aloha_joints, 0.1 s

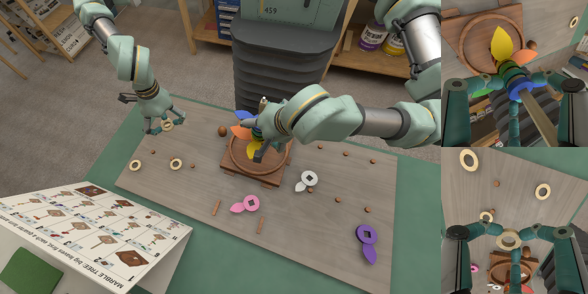R joints 95 50 -101 111 -120 99 45, 465 -257 133, 0 0 -100, -97 26 0, 34, tips 0 -29 133, 14 8 129, -23 16 133. L joints 77 28 -70 100 -107 111 -36, 416 38 189, -37 -37 -85, 35 -90 24, 55, tips 0 39 140, 24 -14 131, -33 -21 139. Torso joints 407. Base. Camera 734 93 684, -40 -25 -88, -37 92 -10
[1.344, 0.495, -1.227, 1.742, -1.871, 1.939, -0.631, 0.39, 0.000, 0.039, 0.140, 0.024, -0.014, 0.131, -0.033, -0.021, 0.139, 1.664, 0.878, -1.769, 1.933, -2.093, 1.719, 0.786, 0.24, 0.000, -0.029, 0.133, 0.014, 0.008, 0.129, -0.023, 0.016, 0.133, 0.407, 0.000, 0.000, 0.000]

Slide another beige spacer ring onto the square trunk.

[1.403, 0.557, -1.259, 1.678, -1.873, 2.000, -0.628, 0.43, 0.000, 0.039, 0.140, 0.032, -0.018, 0.139, -0.032, -0.019, 0.139, 1.735, 0.750, -1.701, 1.994, -2.042, 1.821, 0.923, 0.13, 0.000, -0.021, 0.128, 0.012, 0.007, 0.128, -0.016, 0.006, 0.127, 0.407, 0.000, 0.000, 0.000]
